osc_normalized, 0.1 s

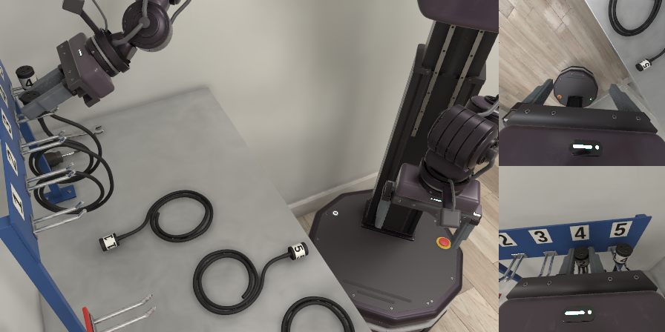R 557 -631 318, 65 -66 -38, -71 -70 0, 25. L 442 -34 131, 0 0 -100, 0 -100 0, 110. Camera 929 -152 728, -64 -23 -73, -34 94 0

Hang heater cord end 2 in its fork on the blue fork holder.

[-0.007, 0.006, 0.011, 0.000, 0.000, 0.000, 1.00, 0.000, 0.000, 0.000, 0.000, 0.000, 0.000, -1.00]
